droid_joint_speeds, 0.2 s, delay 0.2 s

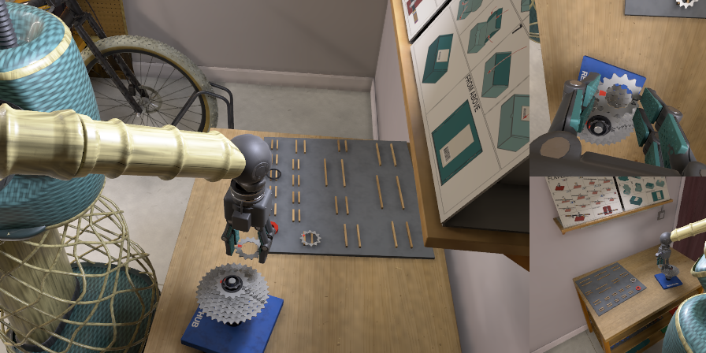R joints 150 40 26 118 124 60 142, 633 -273 185, 0 0 -100, 99 -14 0, 56. Torso joints 612. Camera 766 -997 1044, -10 73 -67, 99 15 1

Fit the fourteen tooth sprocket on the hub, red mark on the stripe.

[0.12, 0.16, -0.19, 0.05, -0.11, 0.02, -0.05, 0.56, 0.000]
